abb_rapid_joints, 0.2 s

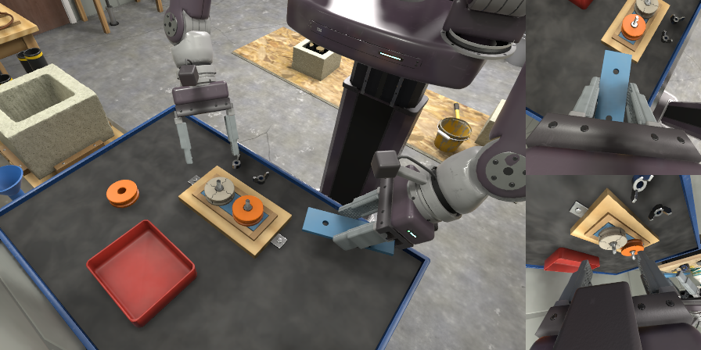R joints 3 24 47 87 94 32 35, 497 -88 100, 36 52 -78, -82 57 1, 75. L joints 18 27 43 83 62 43 40, 482 188 110, 23 -55 -80, -93 -37 -2, 44. Torso joints 889. Base. Camera 773 251 532, -51 -41 -75, -64 77 2
T_ROB_R: MoveAbsJ [2.5,24.0,47.5,87.5,93.6,32.3,35.3], vmax, fine, tool0;
T_ROB_R: g_MoveTo 74.8;
T_ROB_L: MoveAbsJ [18.3,26.8,43.5,82.8,62.0,42.7,40.3], vmax, fine, tool0;
T_ROB_L: g_MoveTo 43.5;
Set_torso [889.3];
Set_base [0.0,0.0,0.0];

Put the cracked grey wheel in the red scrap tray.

T_ROB_R: MoveAbsJ [2.2,25.2,48.3,85.8,94.8,33.0,33.9], vmax, fine, tool0;
T_ROB_L: MoveAbsJ [18.4,26.7,43.4,82.8,61.9,42.7,40.3], vmax, fine, tool0;
T_ROB_L: g_MoveTo 33.5;
Set_base [0.0,-0.2,0.0];
